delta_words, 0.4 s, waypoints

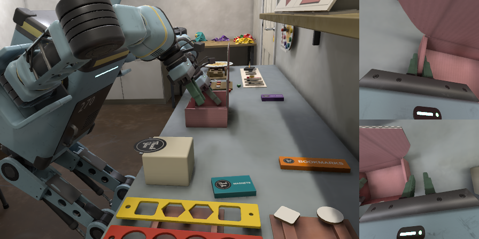R 46 236 777, 48 87 -8, -18 1 -98, 22. L 130 322 1025, 63 77 -12, -19 0 -98, 9. Base. Camera 349, -2 36 93, 100 7 0

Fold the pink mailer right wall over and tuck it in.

R left 20 up 10 near 101 tipright 1 L left 14 near 61 cw 1 close 2 B500500500
